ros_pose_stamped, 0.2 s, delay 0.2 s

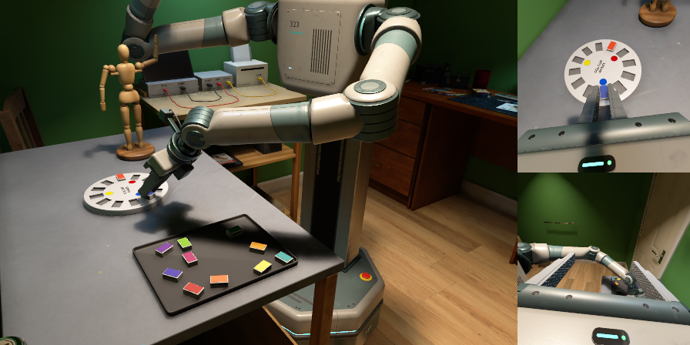R 411 -117 530, 28 93 -22, 95 -31 -10, 128. L 685 -86 40, 11 -67 -74, -99 -16 0, 19. Base. Camera 1177 674 495, -70 -58 -42, -64 77 1
right_pose: {position: {x: 0.4106, y: -0.1174, z: 0.5301}, orientation: {x: -0.649, y: -0.435, z: -0.482, w: 0.398}}
right_gripper: {position: 0.1280}
left_pose: {position: {x: 0.6849, y: -0.0858, z: 0.0403}, orientation: {x: 0.710, y: -0.604, z: 0.276, w: 0.234}}
left_gripper: {position: 0.0188}
base: {forward: 0.0000, left: 0.0000, turn_left: 0.000}

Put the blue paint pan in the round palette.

right_pose: {position: {x: 0.4106, y: -0.1175, z: 0.5302}, orientation: {x: -0.649, y: -0.435, z: -0.481, w: 0.397}}
left_pose: {position: {x: 0.6849, y: -0.0857, z: 0.0356}, orientation: {x: 0.710, y: -0.604, z: 0.277, w: 0.234}}
left_gripper: {position: 0.0128}
